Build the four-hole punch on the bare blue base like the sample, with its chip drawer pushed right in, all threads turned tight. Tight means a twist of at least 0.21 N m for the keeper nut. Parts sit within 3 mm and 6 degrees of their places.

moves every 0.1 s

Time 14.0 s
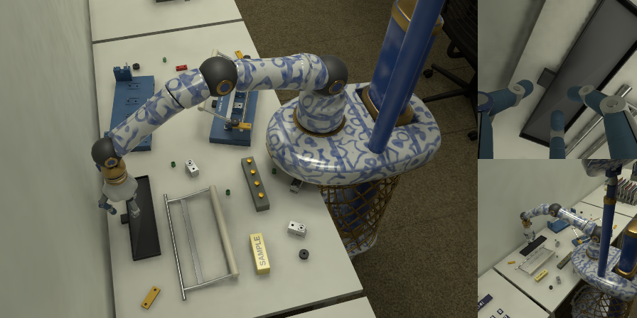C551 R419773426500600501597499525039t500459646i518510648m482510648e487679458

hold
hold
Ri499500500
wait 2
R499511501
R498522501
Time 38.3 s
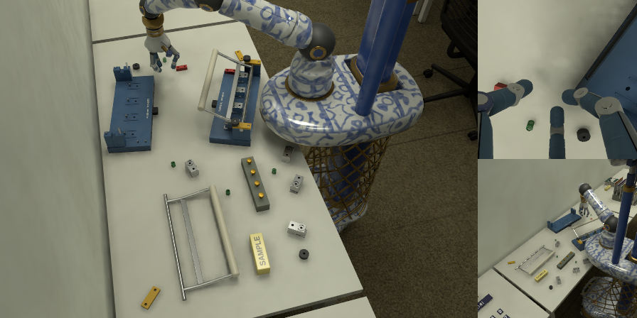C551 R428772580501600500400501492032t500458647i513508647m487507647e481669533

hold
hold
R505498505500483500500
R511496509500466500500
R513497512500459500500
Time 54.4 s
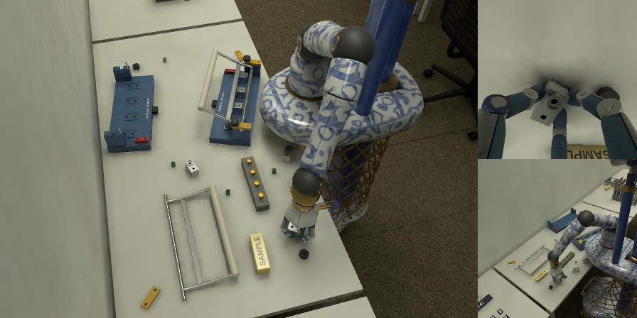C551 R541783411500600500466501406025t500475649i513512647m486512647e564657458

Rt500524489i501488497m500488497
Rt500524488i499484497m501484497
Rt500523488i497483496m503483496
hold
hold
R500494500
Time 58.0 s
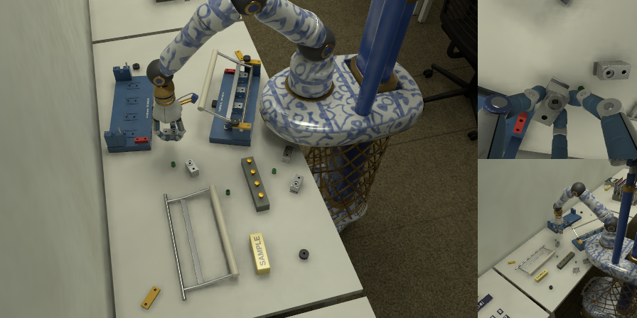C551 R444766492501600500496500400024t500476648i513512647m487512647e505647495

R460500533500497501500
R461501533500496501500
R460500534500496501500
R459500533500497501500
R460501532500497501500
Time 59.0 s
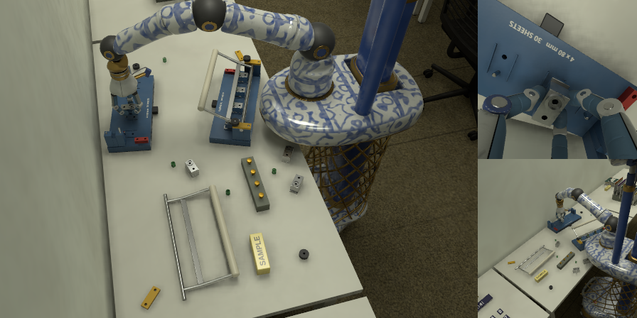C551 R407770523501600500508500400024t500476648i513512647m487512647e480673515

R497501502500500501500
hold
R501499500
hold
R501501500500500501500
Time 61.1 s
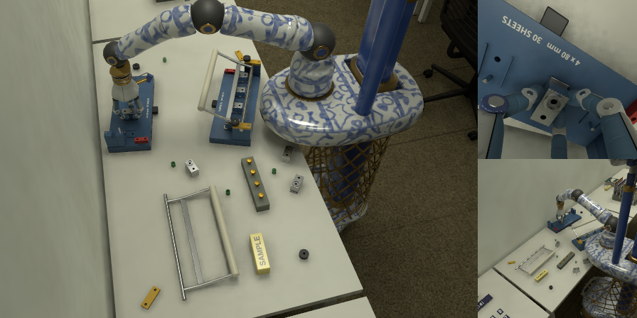C551 R407776523499600499509499400026t500470648i513510647m487510647e479675515

Rt500489497i500486496m500486496
Rt500484498i499487497m500487496
Rt500489501i499490498m500489497
R500500505t500494502i499493500m500493499
Ri499497500m501496500
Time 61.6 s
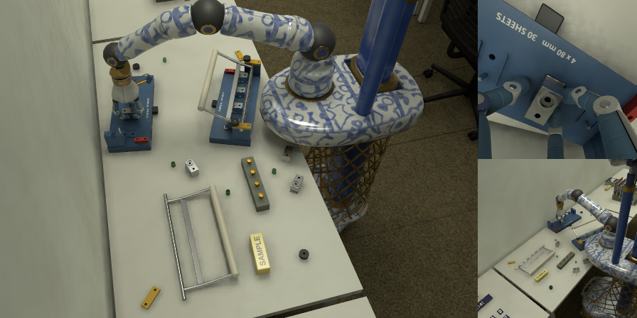C551 R407776522499600499509499400033t500454647i513504646m486505646e479675515

hold
hold
hold
hold
R500495504
R500488503
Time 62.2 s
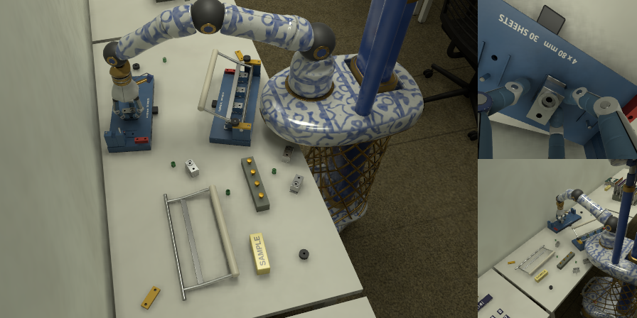C551 R407775522499600499509499400034t500455647i513506647m486507647e479674515

R500481502i500502499m501501499
R500477502i500503499m501503499
R500484501i500505499m501505499
Rt500502500i501502500m500502500
Ri500500501m499500501
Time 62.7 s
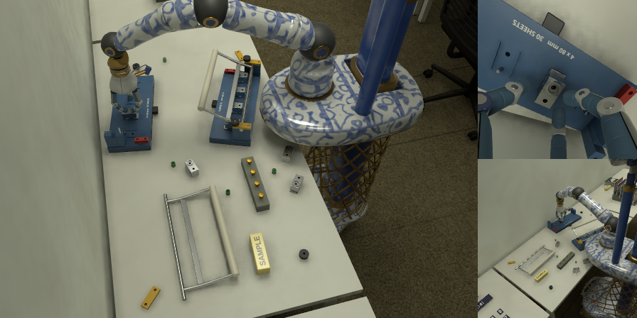C551 R407768523499600499509499400035t500455647i513509646m488510646e481670515

Rt500503500i500498501m499498501
R502499498500498500500t500502499
R514498487500486500500m500499500
R528497475501472500500
R536497469501466500500
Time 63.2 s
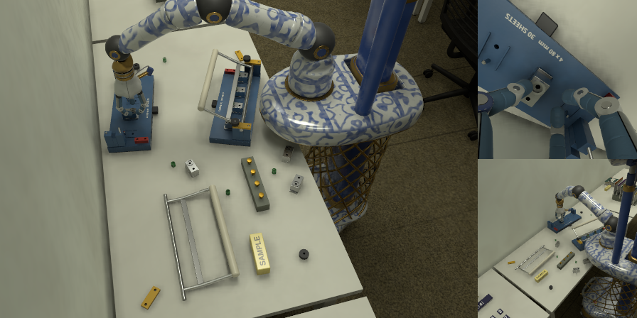C551 R413767517499600499531500405032t500458647i513508647m486508647e485664513

R537499468500465500500e520473488
R537500469500465500500
R537501468501465500500
R537502468501465499500
R537502468500464499500
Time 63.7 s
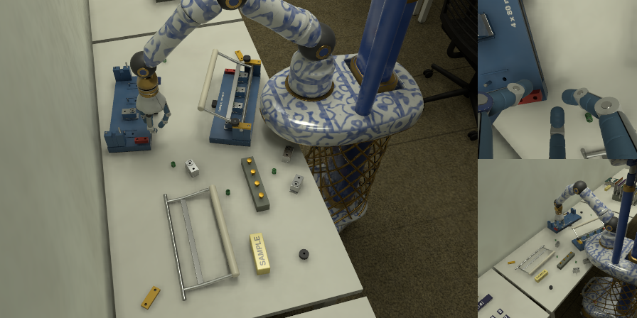C551 R434767499499600500584501446032t500458647i513508647m486508647e495651508

R536502468500464499500
R536502469500465499500
R537502468500465499500
R537503469500465500500e509492500
R535504470500467500500e503496506
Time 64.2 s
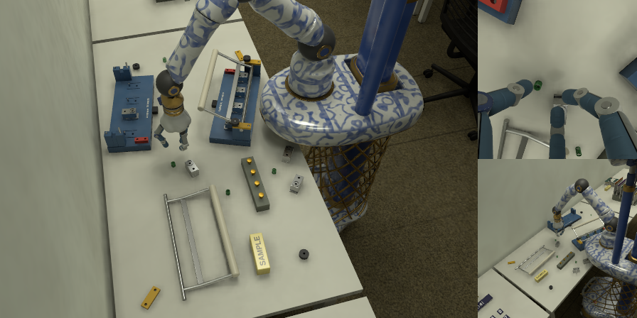C551 R454769481500600500599500512032t500458647i513508647m486508647e502645506

R530505474500471499500e497500507
R523509480500477499500e494504504
R517511485500483499500e493506502
R510507492500491500500e495505501
R503502498499498500500e498501501
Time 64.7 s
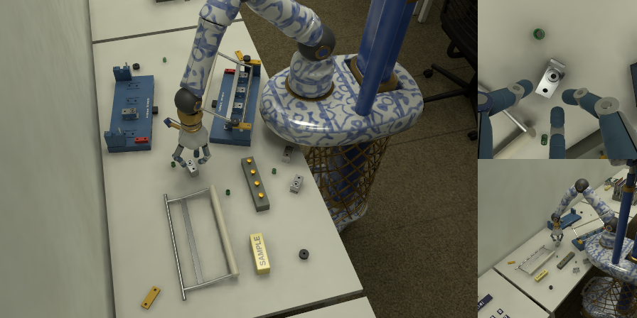C551 R466773471500600501587500549032t500458647i513508647m486508647e500646507

hold
hold
R497506504500500500500e494505504
R496513507e489510506
R496516507e489511503
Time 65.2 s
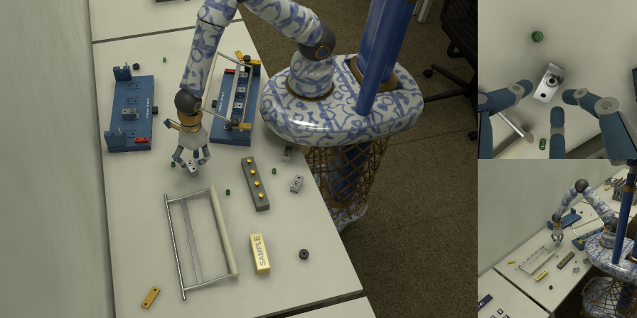C551 R465776473500600500587500549032t500458647i513508647m486508647e497648509

R496516504500499500500
R497515502
R498513500
R499508500
hold
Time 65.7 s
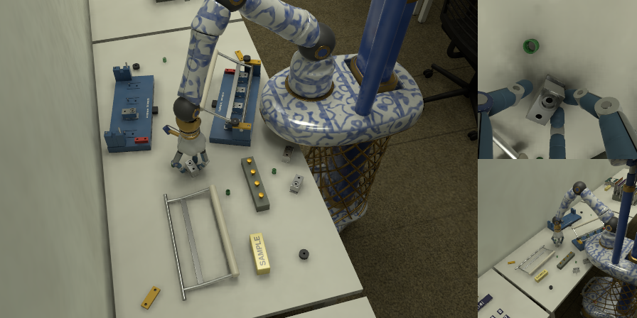C551 R463783474500600500586499550032t500458647i513508647m486508647e493653508

hold
hold
Rt500515501
hold
Rt500516500
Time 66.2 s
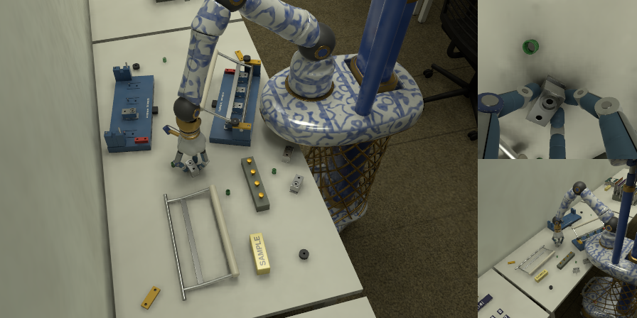C551 R463783474500600500586500550025t500469648i513508647m486508647e493653508

Rt500516498
Rt500519496i501498499m500498499
Rt500521495i501496499m501496499
Rt500523491i501492498m501492498
Rt500525488i501487497m501487497
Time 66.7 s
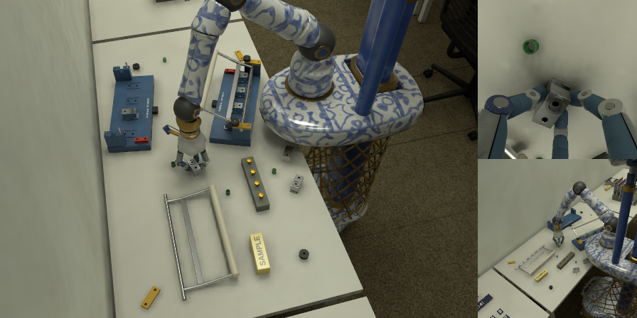C551 R463783474500600500586500550025t500477649i514513647m487514647e493653508

R500500500i499484496m502484496
Rt500523488i496483495m504482495
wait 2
R500494500
R500489500
R500485500
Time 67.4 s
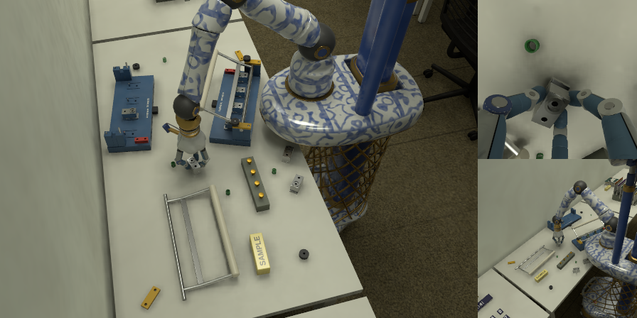C551 R463780474500600500586500550024t500476648i513512647m487512647e494652508

R500484500
R500490500
hold
hold
R500499500
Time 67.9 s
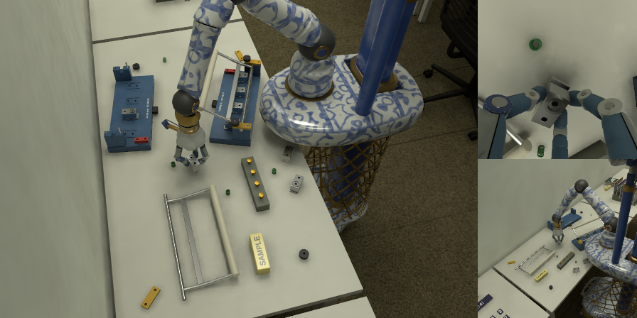C551 R463777474500600500586500550024t500476648i513512647m487512647e496649510

R498498503500503500500
R487495516500514500500
R474492530500525500500
R469490538500530500500
R469490538500531501500
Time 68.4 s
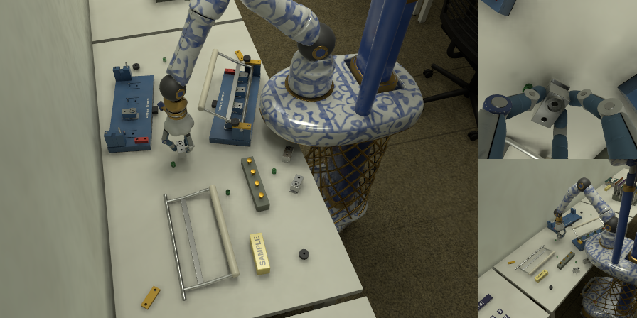C551 R452774487500600500599500514024t500476648i513512647m487512647e495649516

R469491537500531501500
R468491538500531500500
R468491538499531500500
R468491538500531501500
R468491538500531501500
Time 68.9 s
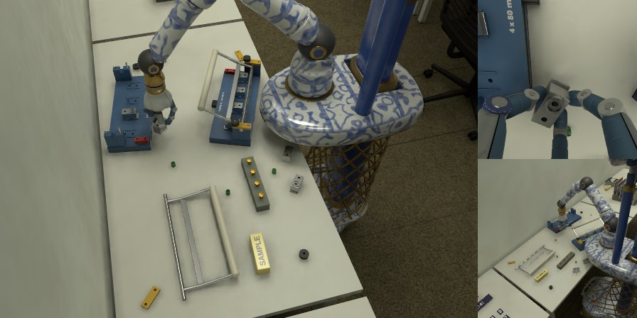C551 R436770506500600500592500460024t500476648i513512647m487512647e493650525

R468492537500531501500e492509507
R468493538500531500500e491512506
R468493537500531500500
R468496538500532501500
R469498537500531501500
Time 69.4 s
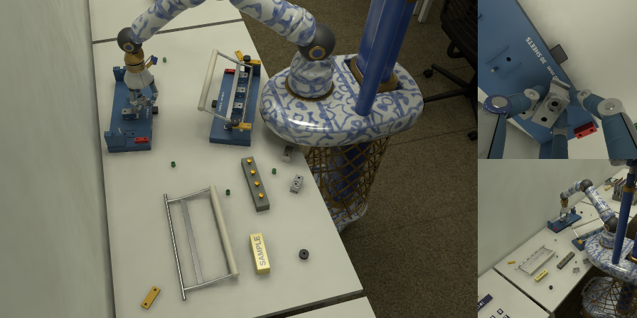C551 R417766529499600499547500412024t500476648i513512647m487512647e487658529

R471501535499529501500
R474505532499526501500
R479510525500520500500
R485512518500515500500
R492508510500508501500
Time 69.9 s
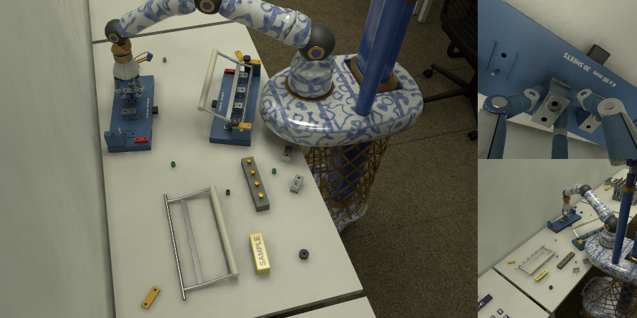C551 R405771543499600499509499400024t500476648i513512647m487512647e479673535

hold
hold
hold
R500501499
R500503499501500500500
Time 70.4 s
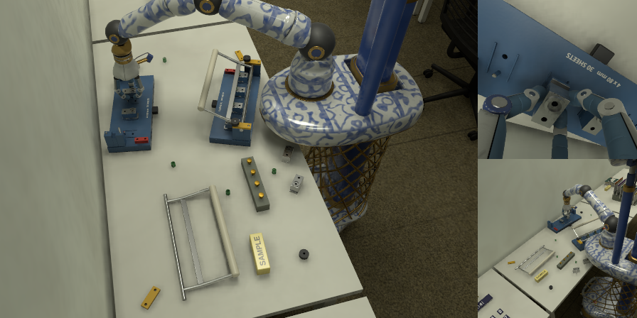C551 R405772543498600499509499400024t500476648i513512647m487512647e479673535

R500504500
R500504500
R501504500
R501504500
hold
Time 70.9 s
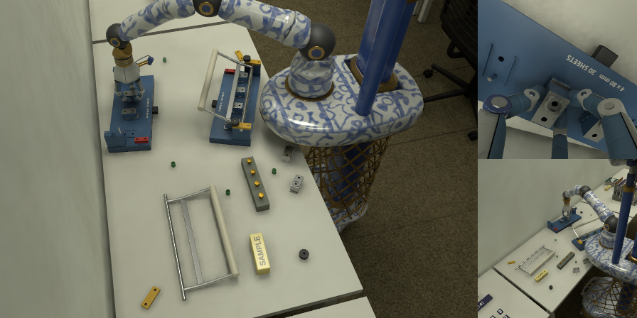C551 R405774543499600500509500400024t500476648i513512647m487512647e478675535

hold
hold
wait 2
R500504500
R500508500
R500506500
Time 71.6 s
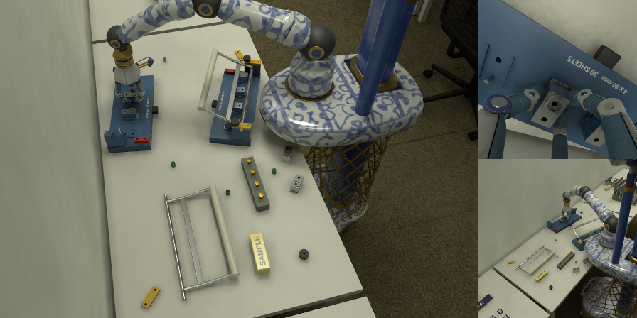C551 R405776543499600500509500400024t500476648i514512647m487512647e478676535

hold
hold
Rt500485499i500492499m499491498
Rt500488498i500488498m499488497
Rt500489497i500485498m499485496
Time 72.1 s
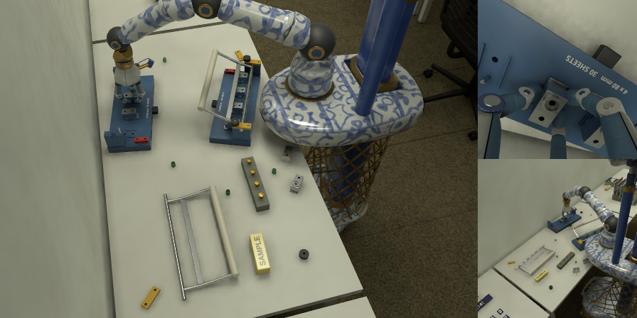C551 R405777543499600500509500400027t500468647i514508647m486508647e478676534

Rt500484499i499486498m499486497
Rt500489500i499489498
Rt500494502i499492499m501492499
Ri499496498m501495499
hold
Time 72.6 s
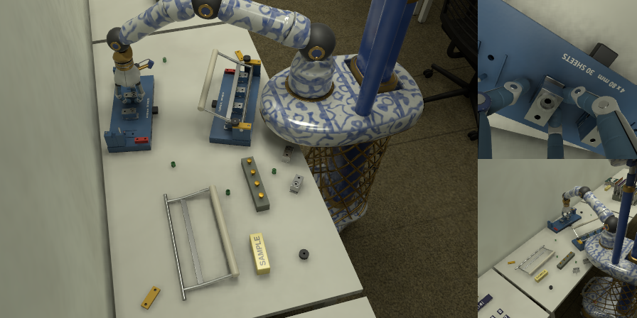C551 R405777542499600499509499400033t500455647i513505647m486505647e478676534

hold
hold
hold
R500494504
R500487503
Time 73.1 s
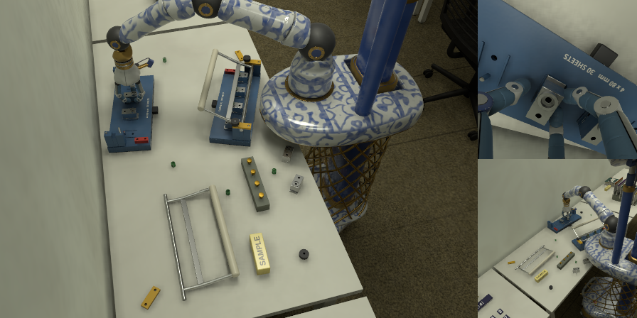C551 R405775542499600499509499400034t500455648i514506647m486506647e478676534

R500480502i500503500m500503500
R500477502i499505500m501505500
R500485502i499508500m501507500
Rt500501500i500503500m500503500
Rt500502499i501499500m500499500
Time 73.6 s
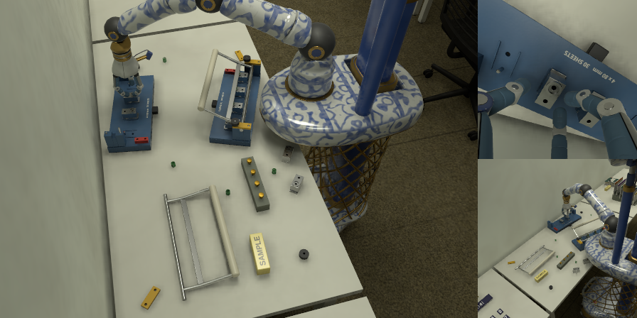C551 R405768543498600500508500400036t500456648i513511646m487511647e480671534

Rt500503499i501497500m499497500
R500499500
R500494500i500498500
R500489500
R500492500
hold
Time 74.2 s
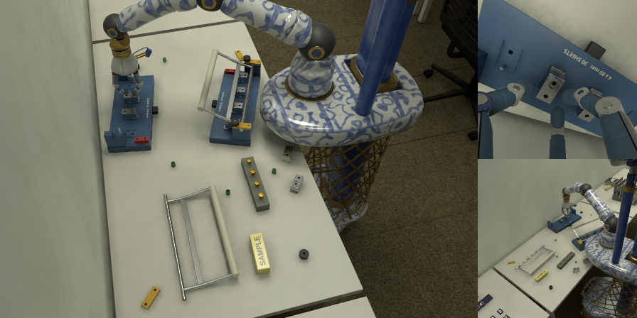C551 R405765543498600500509500400033t500458647i513508646m486508647e480670534

hold
hold
B497496500
B491489500
B485481500
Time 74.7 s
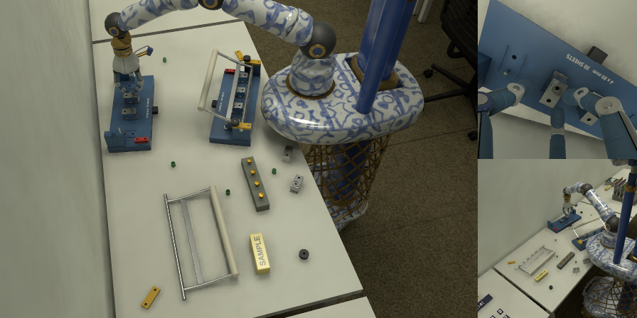C551 R407765546499600500509500400033t500458647i513508646m486508647e482670537

B480475500
B477471499
B474468499
B473466500
B474467500
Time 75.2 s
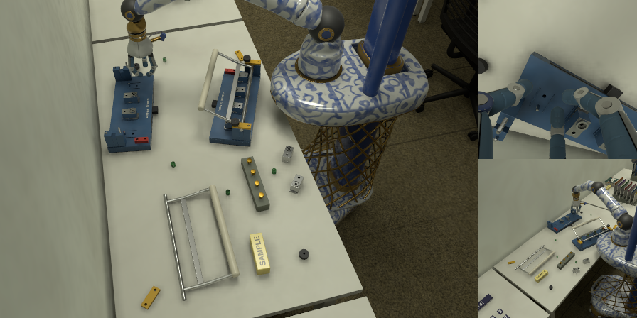C551 R416765567498600500508500400033t500458647i513508646m486508647e490670556

B476470500
B479474500
B485480500
B491488499
B496495500
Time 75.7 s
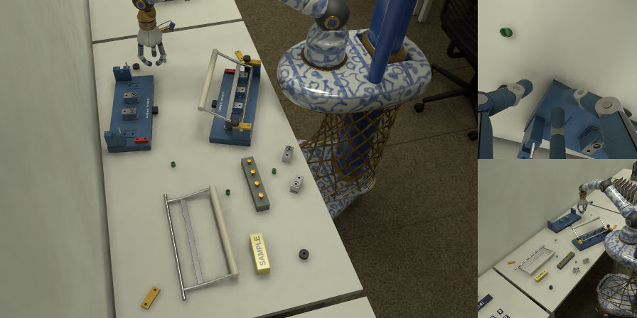C551 R421765580498600500508500400033t500458647i513508646m486508647e497670571

hold
hold
hold
hold
R510493480500507500500
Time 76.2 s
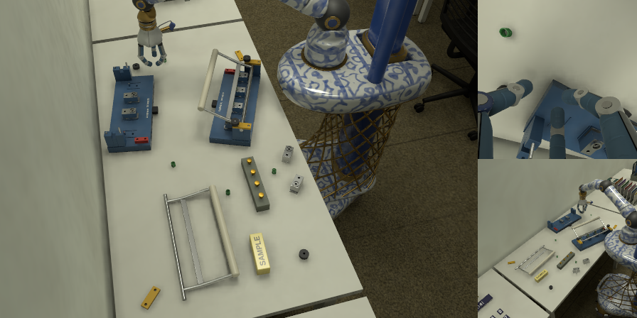C551 R422765579499600500507500400033t500458647i513507646m486508647e497670571

R520487460500515500500
R525485453500517500500
R526485455500517499500
R527485456499517499500
R529485456499518499500
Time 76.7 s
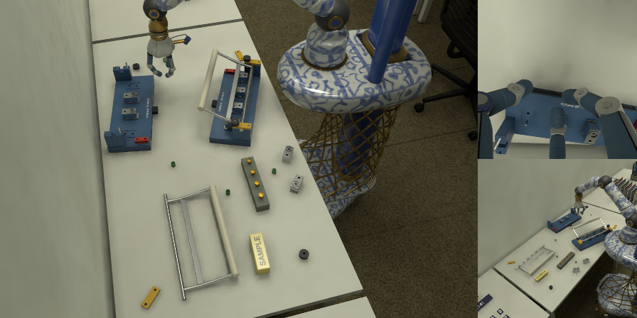C551 R436757553498600500474499403033t500458647i513507646m486508647e507654557

R530485458500518499500
R532485459500517499500
R534485460499517499500
R534485462499518498500
R536486462500519498500
